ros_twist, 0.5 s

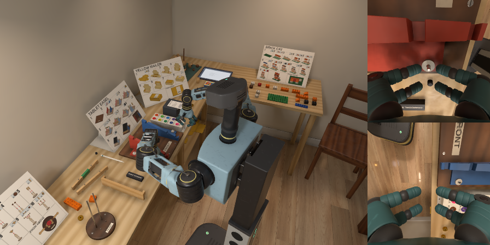R 482 -340 122, 0 1 -100, 97 26 0, 22, tips 19 -19 109, 19 19 109, -19 19 109, -19 -19 109. L 507 -38 23, -2 1 -100, -97 -26 1, 21, tips 19 19 109, 19 -19 108, -19 -19 109, -19 18 109. Base. Camera -242 738 1212, 44 -64 -64, -82 -58 1

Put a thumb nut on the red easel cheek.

right_twist: {linear: {x: 0.000, y: 0.000, z: 0.000}, angular: {x: 0.00, y: 0.00, z: 0.00}}
right_gripper: {position: 0.022}
right_thumb: {thumb_x: 0.000, thumb_y: 0.000, thumb_z: 0.000}
right_index: {index_x: 0.000, index_y: 0.000, index_z: 0.000}
right_middle: {middle_x: 0.000, middle_y: 0.000, middle_z: 0.000}
right_ring: {ring_x: 0.000, ring_y: 0.000, ring_z: 0.000}
left_twist: {linear: {x: 0.000, y: 0.000, z: 0.094}, angular: {x: -0.01, y: 0.01, z: 0.00}}
left_gripper: {position: 0.021}
left_thumb: {thumb_x: 0.000, thumb_y: 0.000, thumb_z: 0.000}
left_index: {index_x: 0.000, index_y: 0.000, index_z: 0.000}
left_middle: {middle_x: 0.000, middle_y: 0.000, middle_z: 0.000}
left_ring: {ring_x: 0.000, ring_y: 0.000, ring_z: 0.000}
cmd_vel: {linear: {x: 0.000, y: 0.000}, angular: {z: 0.000}}
